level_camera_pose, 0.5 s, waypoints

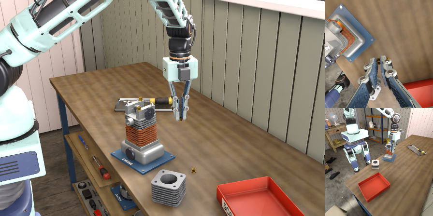R 44 493 1054, -1 100 0, 96 1 27, 9. Base. Camera 680, -1 41 91, 100 3 0
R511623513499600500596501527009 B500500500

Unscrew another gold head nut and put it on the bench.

R519642510500600500584500445000
